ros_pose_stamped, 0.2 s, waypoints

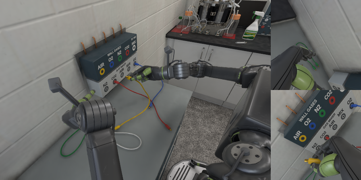R 527 96 301, 50 83 -23, 80 -55 -25, 1, tips 13 37 124, 16 60 126, 7 45 63, -10 43 56, -22 42 51. L 532 360 342, 69 -62 -37, -37 -74 56, 96, tips 15 12 123, 21 -106 124, 4 -106 125, -13 -107 122, -28 -104 102. Base. Camera 158 481 694, 51 -55 -66, -76 -65 -4
right_pose: {position: {x: 0.5273, y: 0.0957, z: 0.3014}, orientation: {x: -0.727, y: -0.295, z: -0.496, w: 0.371}}
right_gripper: {position: 0.0006}
right_thumb: {thumb_x: 0.0129, thumb_y: 0.0370, thumb_z: 0.1244}
right_index: {index_x: 0.0159, index_y: 0.0605, index_z: 0.1259}
right_middle: {middle_x: 0.0065, middle_y: 0.0447, middle_z: 0.0629}
right_ring: {ring_x: -0.0100, ring_y: 0.0430, ring_z: 0.0560}
right_little: {little_x: -0.0219, little_y: 0.0415, little_z: 0.0507}
left_pose: {position: {x: 0.5323, y: 0.3603, z: 0.3418}, orientation: {x: 0.826, y: -0.039, z: 0.433, w: 0.357}}
left_gripper: {position: 0.0960}
left_thumb: {thumb_x: 0.0150, thumb_y: 0.0120, thumb_z: 0.1231}
left_index: {index_x: 0.0211, index_y: -0.1057, index_z: 0.1242}
left_middle: {middle_x: 0.0040, middle_y: -0.1062, middle_z: 0.1253}
left_ring: {ring_x: -0.0126, ring_y: -0.1069, ring_z: 0.1215}
left_little: {little_x: -0.0281, little_y: -0.1044, little_z: 0.1022}
base: {forward: 0.0000, left: 0.0000, turn_left: 0.000}

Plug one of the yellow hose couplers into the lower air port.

right_pose: {position: {x: 0.5244, y: 0.0719, z: 0.3428}, orientation: {x: -0.724, y: -0.293, z: -0.498, w: 0.377}}
right_gripper: {position: 0.0000}
right_thumb: {thumb_x: 0.0196, thumb_y: 0.0700, thumb_z: 0.1084}
right_index: {index_x: 0.0223, index_y: 0.0278, index_z: 0.1092}
right_middle: {middle_x: 0.0065, middle_y: 0.0445, middle_z: 0.0627}
right_ring: {ring_x: -0.0101, ring_y: 0.0429, ring_z: 0.0558}
right_little: {little_x: -0.0215, little_y: 0.0415, little_z: 0.0507}
left_pose: {position: {x: 0.5326, y: 0.3601, z: 0.3419}, orientation: {x: 0.825, y: -0.036, z: 0.437, w: 0.356}}
base: {forward: 0.0002, left: 0.0001, turn_left: 0.001}
